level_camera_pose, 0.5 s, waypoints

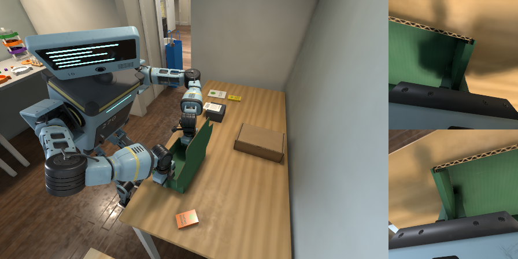R -127 763 460, 0 100 0, 44 0 90, 8. L -18 762 680, 2 100 -1, 44 0 90, 9. Base. Camera 780, 0 67 74, 100 -1 0
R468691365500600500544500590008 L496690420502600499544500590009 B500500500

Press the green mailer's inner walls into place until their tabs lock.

R468691365500600501544500590023 L496692420502600499544500590000
